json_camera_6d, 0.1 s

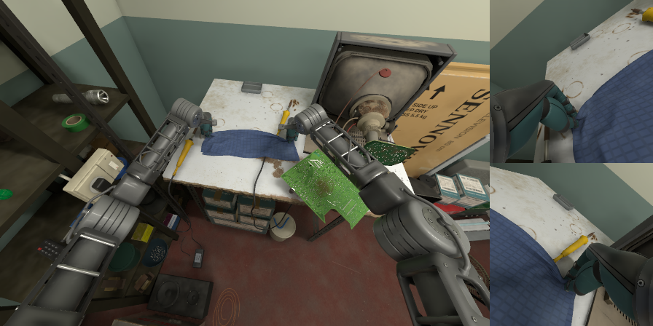R 191 -104 749, 0 58 81, 7 -81 58, 0, tips 14 37 125, 22 51 126, 4 52 127, -13 47 122. L -158 -130 767, 0 57 82, -7 82 -57, 0, tips 15 -37 125, 21 -52 126, 4 -50 126, -13 -47 122. Base. Head 8 55. Camera 1320, 0 -57 -82
{"right": {"position": [0.191, -0.104, 0.749], "rotation": [-0.998, -0.052, 0.042, 0.066, -0.812, 0.580], "gripper": 0.000, "thumb": [0.014, 0.037, 0.125], "index": [0.022, 0.051, 0.126], "middle": [0.004, 0.052, 0.127], "ring": [-0.013, 0.047, 0.122]}, "left": {"position": [-0.158, -0.130, 0.767], "rotation": [0.998, 0.056, -0.042, -0.070, 0.822, -0.566], "gripper": 0.000, "thumb": [0.015, -0.037, 0.125], "index": [0.021, -0.052, 0.126], "middle": [0.004, -0.050, 0.126], "ring": [-0.013, -0.047, 0.122]}, "base": [0.000, 0.000, 0.000], "head": [0.140, 0.960]}

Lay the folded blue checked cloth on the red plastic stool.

{"right": {"position": [0.191, -0.108, 0.727], "rotation": [-0.998, -0.043, 0.039, 0.058, -0.827, 0.559], "gripper": 0.000, "thumb": [0.022, 0.085, 0.096], "index": [0.017, 0.021, 0.110], "middle": [0.005, 0.035, 0.117], "ring": [-0.013, 0.048, 0.121]}, "left": {"position": [-0.158, -0.141, 0.747], "rotation": [0.993, 0.100, -0.070, -0.122, 0.832, -0.541], "gripper": 0.000, "thumb": [0.021, -0.084, 0.096], "index": [0.018, -0.024, 0.111], "middle": [0.005, -0.034, 0.117], "ring": [-0.013, -0.047, 0.122]}, "base": [0.000, 0.000, 0.000], "head": [0.141, 0.960]}
